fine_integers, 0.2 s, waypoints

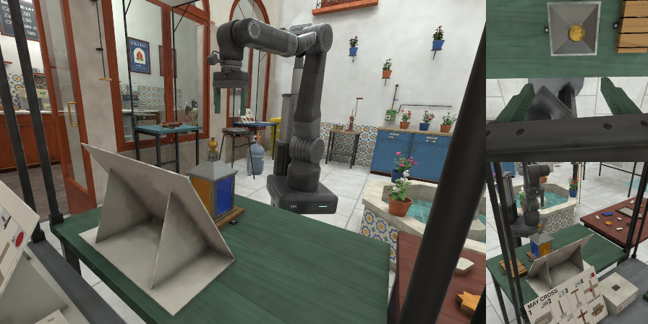R 241 -352 1161, 1 0 -100, -58 -82 0, 90. Camera 997 -379 1192, -96 10 -26, 9 99 4
24074,-35248,116060,-29910,9537,-83,9024

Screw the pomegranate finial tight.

23712,-34861,116429,-29879,9555,-19,9024
